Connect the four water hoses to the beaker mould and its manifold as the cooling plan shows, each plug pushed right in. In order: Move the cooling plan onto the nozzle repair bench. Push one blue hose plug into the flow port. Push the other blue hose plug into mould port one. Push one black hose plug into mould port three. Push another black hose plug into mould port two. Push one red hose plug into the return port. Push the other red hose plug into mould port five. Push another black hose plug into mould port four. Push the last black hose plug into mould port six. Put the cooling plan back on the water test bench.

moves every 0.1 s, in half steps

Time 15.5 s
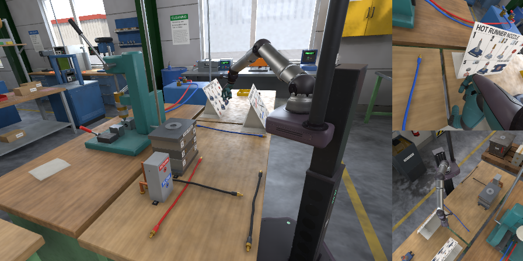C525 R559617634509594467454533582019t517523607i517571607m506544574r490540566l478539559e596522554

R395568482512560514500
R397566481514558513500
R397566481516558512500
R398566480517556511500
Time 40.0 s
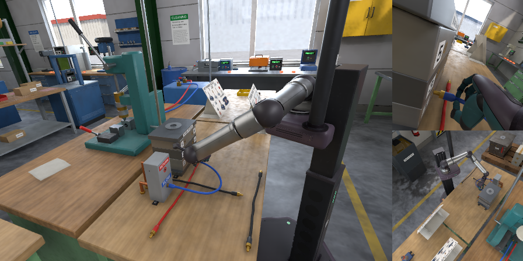C525 R499654482487592537551475582001t518534607i520554609m507545562r489544555l478543550e563564415

R491498505m500500501
R493498504r500500501
hold
Rt501515492i503486491
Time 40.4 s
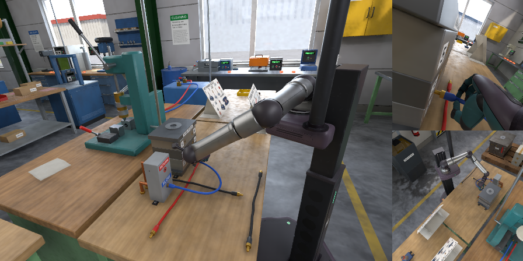C525 R498654482487592537551475582001t518534607i519554609m507545563r489544556l478542551e562564416

Rt502517490i504484489
Rt502519488i504482487
Rt502521487i504480486
Rt503524484i505478483
R506498499
R514498497
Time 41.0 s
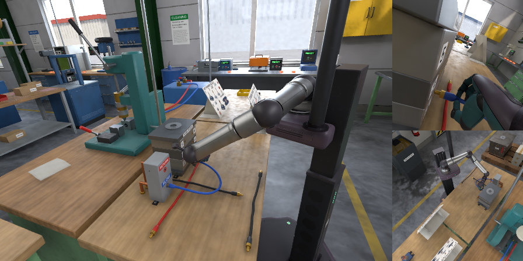C525 R498654482487592537551475582000t518534607i519554608m507545563r490544556l478542551e562564416

R514498497i505478484
Rt502522486i504479485
R506498499t502518490i504483489m500500499r500500499
Rt501514493i503487492r500500498l500501499
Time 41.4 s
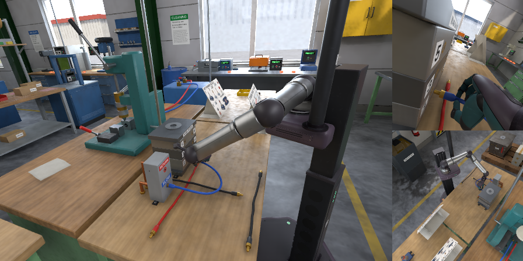C525 R500654481487592537551475582001t518534607i519554608m507545562r490544556l478542551e563563415

Rt500512494i502488493r500500499
Rl501500500
Rt501512493
Rm500500501
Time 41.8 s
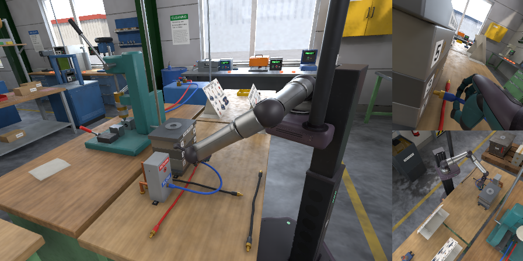C525 R500654481487592537551475582001t518534607i520554609m507545562r490544555l478542550e563563415

R501498502501498502500
R501498502501494506500
R498498501503490510500r500500501
hold
